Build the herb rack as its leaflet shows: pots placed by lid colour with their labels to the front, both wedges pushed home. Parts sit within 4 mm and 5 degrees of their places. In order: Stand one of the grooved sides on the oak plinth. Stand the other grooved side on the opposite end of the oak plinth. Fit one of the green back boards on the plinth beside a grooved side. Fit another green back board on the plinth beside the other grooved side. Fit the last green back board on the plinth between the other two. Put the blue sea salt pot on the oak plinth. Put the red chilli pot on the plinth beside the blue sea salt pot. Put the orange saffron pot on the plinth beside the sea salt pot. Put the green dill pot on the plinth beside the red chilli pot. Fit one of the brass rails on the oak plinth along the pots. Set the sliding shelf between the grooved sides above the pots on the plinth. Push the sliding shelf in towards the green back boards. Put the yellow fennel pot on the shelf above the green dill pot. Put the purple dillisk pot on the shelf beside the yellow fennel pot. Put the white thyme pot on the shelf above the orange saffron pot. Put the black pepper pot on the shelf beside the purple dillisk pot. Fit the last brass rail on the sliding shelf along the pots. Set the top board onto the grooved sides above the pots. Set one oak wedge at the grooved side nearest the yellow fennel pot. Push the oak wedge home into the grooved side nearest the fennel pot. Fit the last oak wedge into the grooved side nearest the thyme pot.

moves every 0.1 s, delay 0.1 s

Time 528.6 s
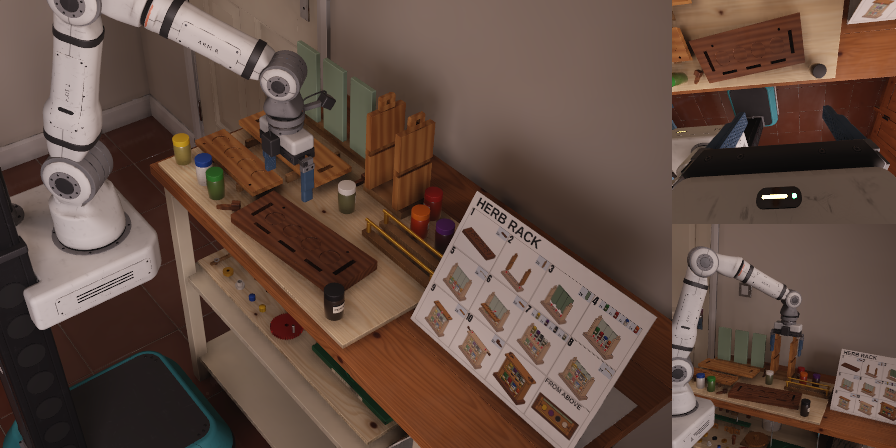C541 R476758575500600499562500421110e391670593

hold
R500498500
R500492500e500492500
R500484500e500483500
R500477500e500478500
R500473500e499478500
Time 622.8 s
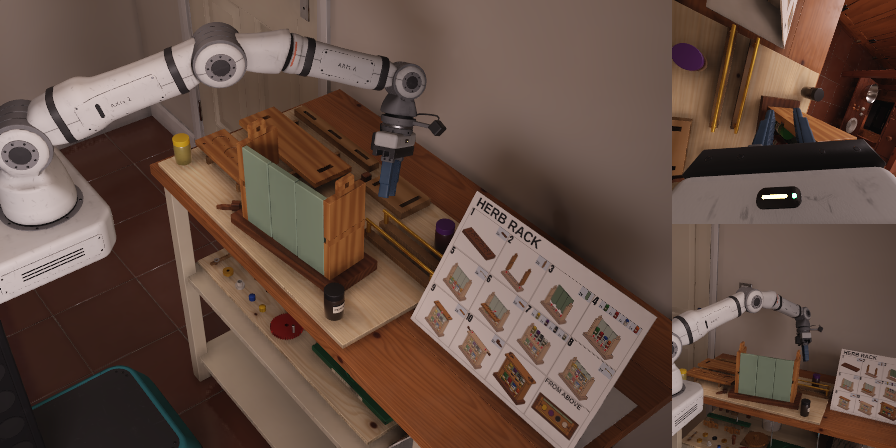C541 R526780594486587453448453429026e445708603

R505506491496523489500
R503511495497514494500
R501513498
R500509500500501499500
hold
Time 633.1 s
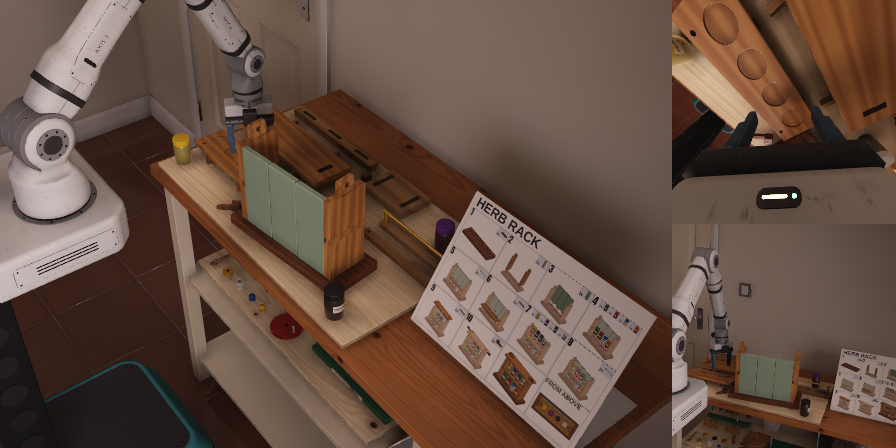C541 R446807673501600495596501529086e409671641

R481509515505472501500
R487512510503481500500
R494514505502490500500
R498512501
hold
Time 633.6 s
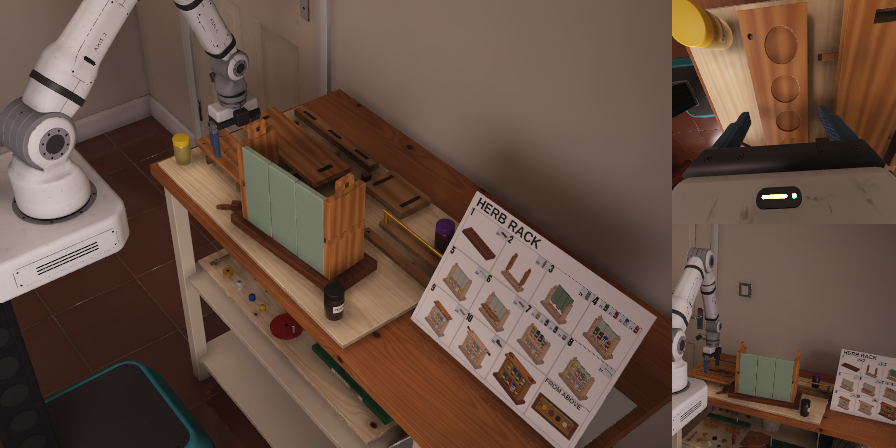C541 R438813679500600501579499562099e409674645

hold
hold
R500500500
hold
hold
hold
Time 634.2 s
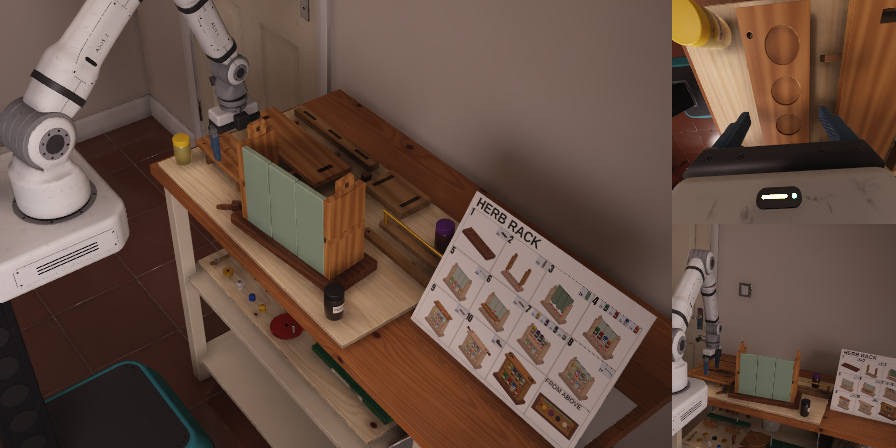C541 R438814679500600502579499562099e409674645

R500505499
R500511498499500500500
R500516499
R500518500
R500516500
R501512500500500500460
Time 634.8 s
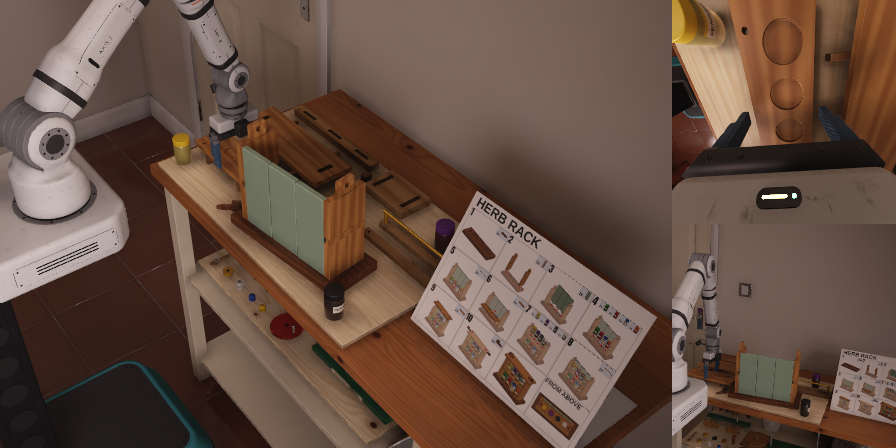C541 R438821679500600500579500562099e412680648

R500506500500500500460
R500501500500500500460
R500499500500500500460
R500499500500500500460
R500500500500500500490
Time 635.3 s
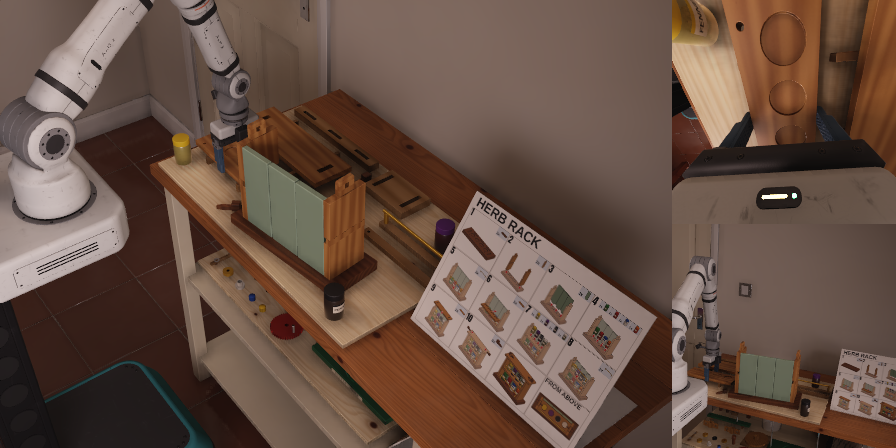C541 R439823679500600500579500562085e413681649

R500498500500500500490
R501490500500502500490
R505481501500506500500
R514475504500517500500
R524473508501529500500
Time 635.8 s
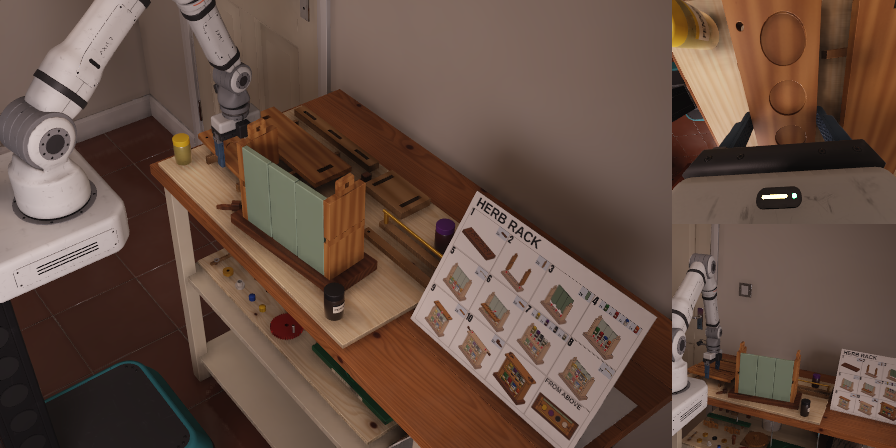C541 R441817680500600500585500552085e411677646

R529476509501536500500
R530480508500539500500
R530483506500539500500
R531485503500539500500
R532486496500539500500
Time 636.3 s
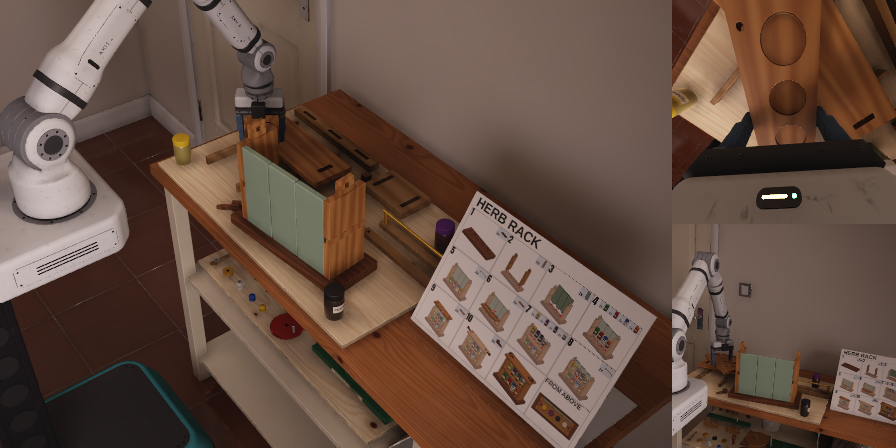C541 R457806684500600501599500485085e414676642

R534487489500540500500
R535489483500540500500
R535491478500539500500
R533492476500539500500
R532493474500539500500
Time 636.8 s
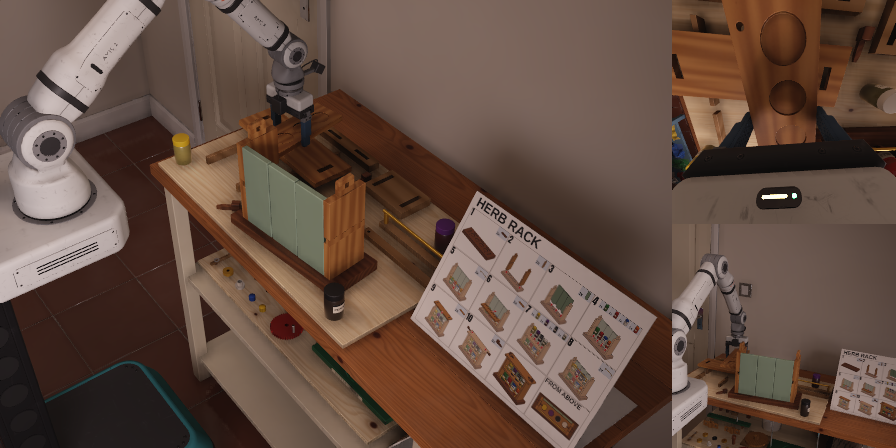C541 R475801674501600501563500423085e422677635

R530494473500540500500
R529495471500540500500
R528495469500539500500
R527496465500539500500
R526497461500539500500
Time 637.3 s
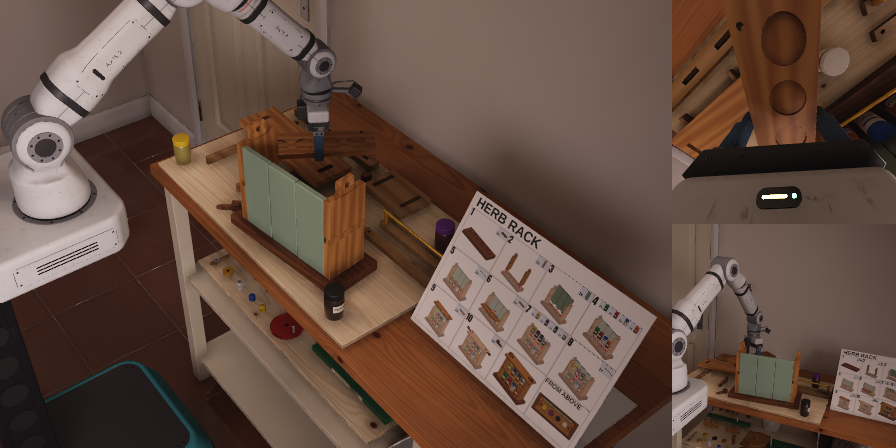C541 R491798659501600500495500400085e429679626

R524498459500539500500
R522498457500539500500
R519498456500537500500
R511499458499531500500
R502499464499523500500
